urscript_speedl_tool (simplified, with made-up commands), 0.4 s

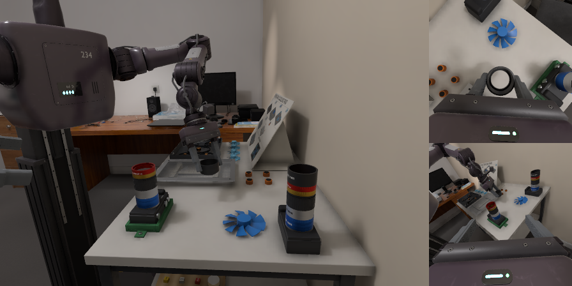R -310 111 349, 65 35 67, 64 22 -74, 110. L -27 254 665, 25 91 -34, -87 6 -49, 57. Base. Camera 1166, -1 27 96, 100 4 0

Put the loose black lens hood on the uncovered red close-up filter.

right: speedl(in_tool([0.000, 0.000, 0.000, 0.00, 0.00, 0.00]), a=5)
right: rq_move(0)
left: speedl(in_tool([0.055, 0.150, -0.133, -0.03, 0.00, -0.04]), a=5)
left: rq_move(134)
set_base([0.000, 0.000, 0.000])
